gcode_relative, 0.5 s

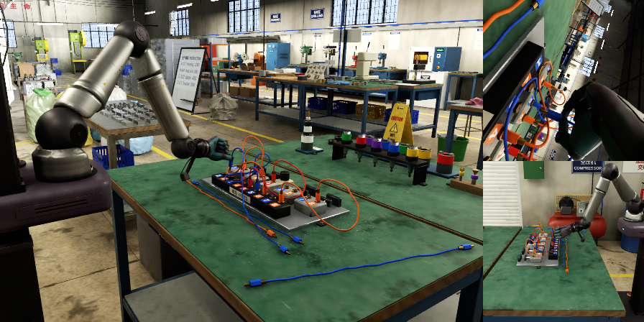R 638 147 132, 90 -31 -32, 32 95 0, 0, tips 17 37 106, 19 54 108, 7 45 63, -10 43 56, -22 42 51. Base. Camera -91 -1014 510, 53 80 -27, 84 -55 0

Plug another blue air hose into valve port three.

G91 G1 X10.4 Y-3.6 Z-11.4
